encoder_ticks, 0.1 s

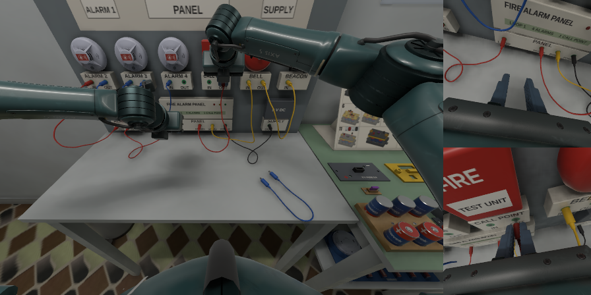R joints 108 8 -90 67 -114 76 62, 658 -5 249, 71 0 -70, -1 -100 0, 12. L joints 116 44 -113 118 -122 67 84, 535 162 135, 70 0 -71, 0 -100 0, 28. Torso joints 254. Base. Head 0 40. Camera 114 0 412, 77 0 -64, 0 -100 0
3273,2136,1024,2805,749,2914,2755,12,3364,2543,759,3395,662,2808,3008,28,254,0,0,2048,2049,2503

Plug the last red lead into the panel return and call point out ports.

3269,2123,1025,2769,749,2901,2735,6,3363,2543,759,3393,662,2806,3007,28,254,0,0,2048,2049,2502
